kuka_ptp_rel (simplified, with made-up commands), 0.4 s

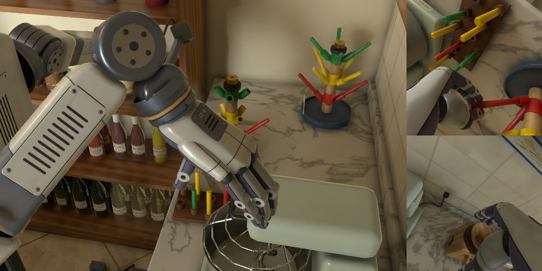R joints 102 22 -64 82 -115 102 -128, 619 -87 555, 0 0 -100, 100 0 0, 96, tips 15 -12 123, 21 106 124, 4 106 125, -13 107 122, -28 104 102. L joints -17 65 1 126 29 -70 -55, 435 462 173, 42 76 -49, -36 64 68, 6, tips 15 -36 125, 23 -57 126, 6 -57 125, -10 -42 56, -22 -42 51. Torso joints 880. Base. Camera 740 -461 969, -28 72 -63, 93 36 -1

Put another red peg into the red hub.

R: PTP_REL {A1 0.04, A2 -0.21, A3 -0.07, A4 -0.18, A5 -0.05, A6 0.00, A7 0.02}
L: PTP_REL {A1 -1.48, A2 0.05, A3 0.80, A4 -1.26, A5 -0.02, A6 1.90, A7 -0.52}
L: GRIP(0.0)
